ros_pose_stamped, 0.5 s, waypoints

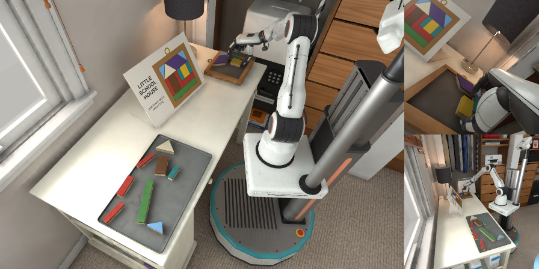R 194 -647 831, 20 -9 -97, 89 -40 22, 42, tips 22 23 177, 22 109 178, 9 62 105, -14 57 93, -30 56 84. Base. Camera 388 651 1760, 0 -61 -79, -100 -3 3
pose: {position: {x: 0.1940, y: -0.6473, z: 0.8309}, orientation: {x: 0.834, y: 0.540, z: 0.062, w: 0.094}}
gripper: {position: 0.0416}
thumb: {thumb_x: 0.0217, thumb_y: 0.0227, thumb_z: 0.1767}
index: {index_x: 0.0216, index_y: 0.1094, index_z: 0.1778}
middle: {middle_x: 0.0089, middle_y: 0.0619, middle_z: 0.1052}
ring: {ring_x: -0.0137, ring_y: 0.0575, ring_z: 0.0930}
little: {little_x: -0.0300, little_y: 0.0557, little_z: 0.0842}
base: {forward: 0.0000, left: 0.0000, turn_left: 0.000}

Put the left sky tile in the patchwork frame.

pose: {position: {x: 0.2177, y: -0.6581, z: 0.8296}, orientation: {x: 0.834, y: 0.540, z: 0.066, w: 0.095}}
gripper: {position: 0.0418}
thumb: {thumb_x: 0.0216, thumb_y: 0.0226, thumb_z: 0.1767}
index: {index_x: 0.0216, index_y: 0.1087, index_z: 0.1778}
middle: {middle_x: 0.0089, middle_y: 0.0619, middle_z: 0.1053}
ring: {ring_x: -0.0138, ring_y: 0.0568, ring_z: 0.0932}
little: {little_x: -0.0302, little_y: 0.0557, little_z: 0.0840}
